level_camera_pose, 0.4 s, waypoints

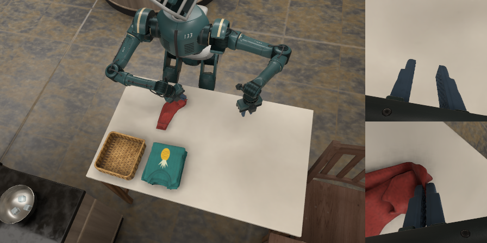R -106 1363 864, 49 85 22, 77 -53 35, 3. L 221 1254 688, 0 100 0, 95 0 32, 30. Base. Camera 1407, -7 88 46, 100 8 0
R474841466549585522577447535003 L555814422500600500595500532030 B500500500

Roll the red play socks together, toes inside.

R470842464565570529563429530004 L555813422
